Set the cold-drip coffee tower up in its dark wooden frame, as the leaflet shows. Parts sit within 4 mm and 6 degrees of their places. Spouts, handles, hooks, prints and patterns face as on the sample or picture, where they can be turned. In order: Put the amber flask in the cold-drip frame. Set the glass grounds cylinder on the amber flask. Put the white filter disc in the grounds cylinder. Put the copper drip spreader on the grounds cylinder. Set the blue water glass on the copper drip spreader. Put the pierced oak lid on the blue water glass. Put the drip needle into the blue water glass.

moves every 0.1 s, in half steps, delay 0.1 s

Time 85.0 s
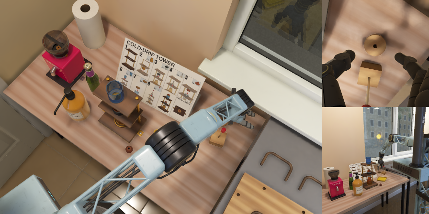C568 R586854380502599514599500484083t500445676i530624658m500551678r470624658e510723308

R500552506r500501499
R500546506t500501500i500504496m500499500
R501536504t500505500m500495500
R500530503m500495500
R501524504t500505500m500495500
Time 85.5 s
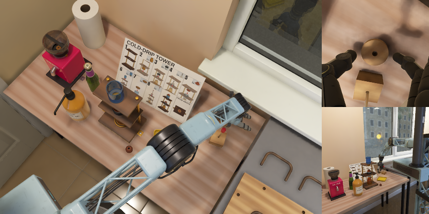C568 R586865382502599514599500484075t500449676i530620661m500547678r470625657e511733310

R500524503t500505500m500495500
R500514503t500505500m500495500
Rt500505500m500495500
Rt500505500m500495500
Rt500505500m500495500
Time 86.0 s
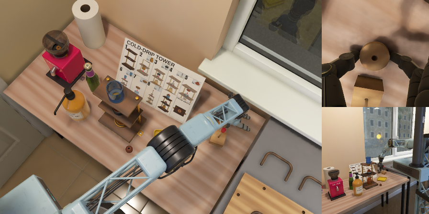C568 R586868382503599514599500484062t500455676i530620662m500541678r470625657e511736310

Rt500505500m500495500
Rt500504499i500504496m500494499r500498501
Rt500508498i500501499m500487497r500493506
Rt500511497i500497503m500480495r500493506
R499498499t500511498i500494504m500481496r500492506
R499486499t500512498i500494505m500481496r500492506
R497474500i500493505r500492506
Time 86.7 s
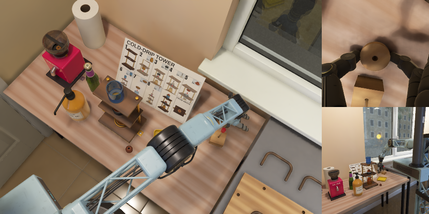C568 R586868382503599514599500484058t500457676i530614666m500539678r470616664e511735310

R489462500i500492505r500492505
R475458500i500494504r500492505
R466452500i500496503r500492505
R460448500499502501500i500495503r500492505
R456446498i500498501r500492505
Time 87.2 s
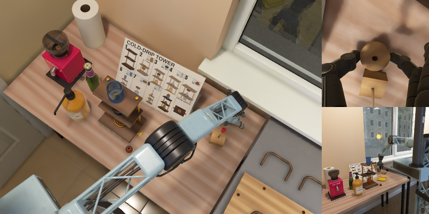C568 R580858382503599514599499484058t500457676i530606671m500539678r470605671e508720311

R451442498i500501499r500494503
R439434498i500500499
R429424499i500498501
R424420499i500496502m500481496r500498501e460402491
R424418499i500495503r500497501
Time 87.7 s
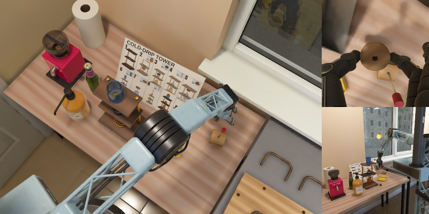C568 R567844382503599514599500483058t500457676i530603673m500539678r470597675e502702311

R422420498
R421420499
R422420498
R422420498499502501500
R424420499
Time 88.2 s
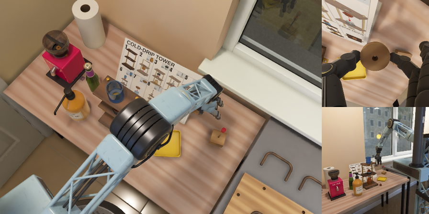C568 R545821381503599514599499483058t500457676i530598675m500539678r470594676e485673307

R422420501
R422420498
R422420498
R421420499
R419422501499500501500
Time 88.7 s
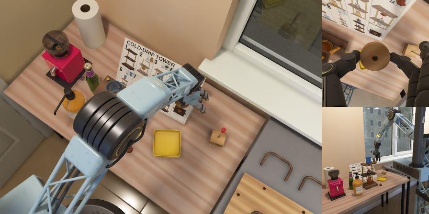C568 R525801381503599514598499482058t500457676i530598675m500539678r470594676e469655301

R421422499
R419422498
R419424498499500501500
R418426499499502501500
R417428501
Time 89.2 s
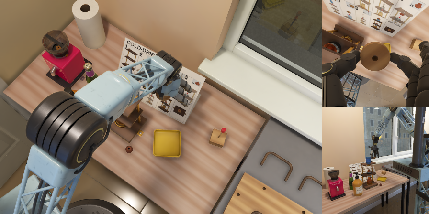C568 R504781380503599514598499481058t500457676i530598675m500539678r470594676e452641293

R415428499
R412430499499502501500
R409436499
R412448502500502500500
R418462502500504500500
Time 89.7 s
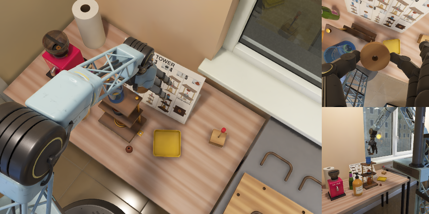C568 R482764380503599514598500479058t500457676i530598675m500539678r470594676e436631283

R426482502
R432498502499504501500
R438514502499504501500
R445522504499504501500
R462528501
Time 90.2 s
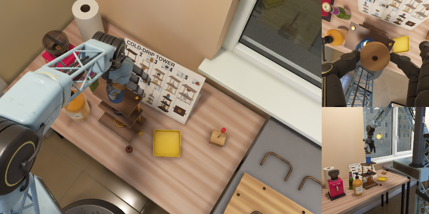C568 R464762381504599514597499476058t500457676i530598675m500539678r470594676e429629282

R480526500500502500500
R494516500
hold
R500500500
hold
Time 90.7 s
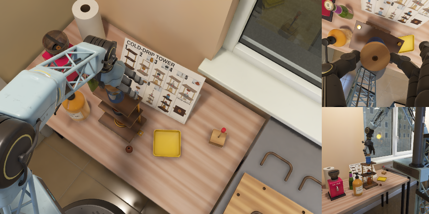C568 R460766381504599513597499474058t500457676i530598675m500539678r470594676e429630283

R501502499
R503508494
R506516492
R506520494
R503520497
R500520500
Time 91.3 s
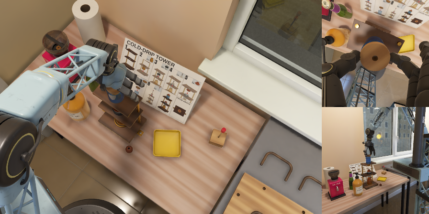C568 R461770380504599513597500474058t500457676i530598675m500539678r470594676e430631285

R500516500
R500510500
hold
hold
hold
R500498500t500506499m500490498
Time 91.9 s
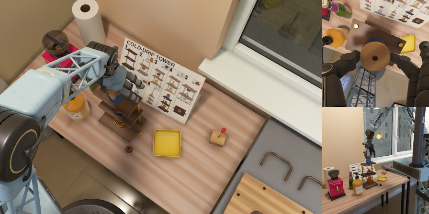C568 R461773380504599513597500474058t500457676i530598675m500539678r470594676e430631286

R500496500t500501500m500499500
Rt500499500m500501500
Rt500499500
Rt500499500m500501500
Rt500499500
Rt500495500i500502499m500505500r500502499
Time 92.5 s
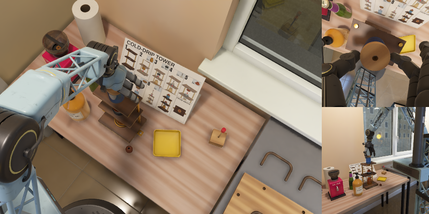C568 R461772380504599513597500474062t500456676i530598675m500541678r470594676e430631286

Rt500490500i500514492m500509500r500515492
R501496499t500490500i500515491m500510500r500520489
R501490499t500493500i500513491r500522486
R501480499t500497500i500507495r500516489
R504470499500502500500i500513489r500511491
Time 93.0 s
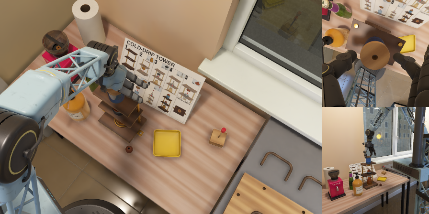C568 R461771380504599513597500474082t500446676i530611668m500551678r470615665e430631285

R521464496499506501500i500514489r500507495
R540462492499512501500t500502500m500498500r500504497
R557464489499518501500t500506500m500495500
R564466488500520500500t500509500m500491500
R568478486500520500500t500511500m500489500
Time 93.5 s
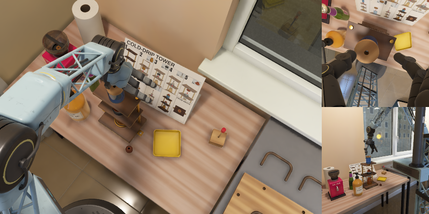C568 R468763379504599512594500467079t500447676i530624658m500550678r470625657e430629281

R571494486500518500500t500512500m500488500
R582514484499516501500t500512500m500488500
R593528481500514500500t500502500i500499500m500496500
R601538480499514499500t500506499i500497503m500491498r500499501
R601544480500512500500t500502500i500501499m500498500r500502498e552524524
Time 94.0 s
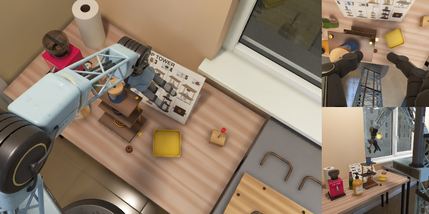C568 R490764374506599511588500452050t500461676i530623658m500535678r470623659e438632284

R598550482501510499500t500502500i500501499m500498500e558528524
R599554481501510499500t500506499i500498501m500493499r500500499
R596554481501510499500t500502500i500502498m500500501r500502498
R595554479501508499500t500504499i500503497m500495499r500502498
R595556479501508499500t500499501m500504501r500505496
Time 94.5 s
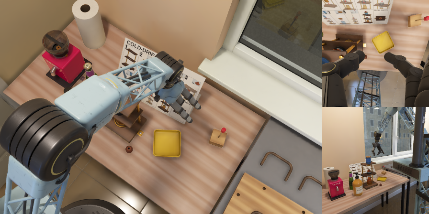C568 R515777369507599511583500444040t500466675i530620662m500529678r470620661e453641291

R595556479501508499500i500505496
R593558481500508497500r500505496
R592560482500508497500r500502498
R592560482501506499500i500504496
R593560481501506499500r500501499
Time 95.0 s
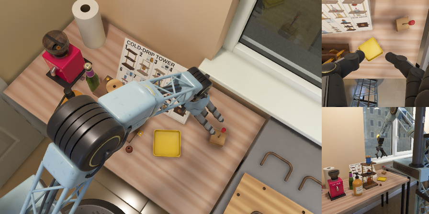C568 R537790365508599510579500439044t500465676i530622659m500532678r470624657e466650296

R593560481501506499500
R591560481501508499500i500504496
R589560482501506499500
R586558482501506499500
R576552484501506499500
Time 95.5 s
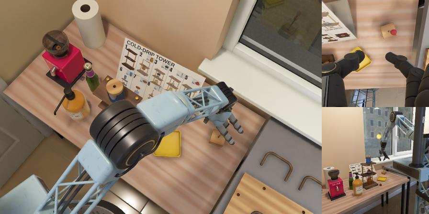C568 R563807360508599510576500435044t500465676i530622660m500532678r470623658e487668300

R564542488
R545530492500502497500
R530520493501502499500
R514510497501502499500
R506502497
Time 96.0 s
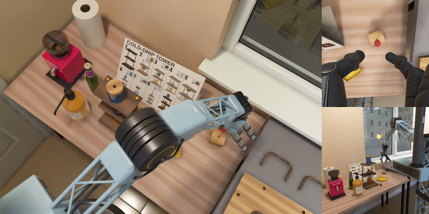C568 R576816357509599510574500432044t500465676i530622659m500532678r470623658e495677300

hold
hold
R501514501t500502500i500503497m500498500r500501499
R501530501t500502499
R503546503t500506498i500501499m500492498r500499500
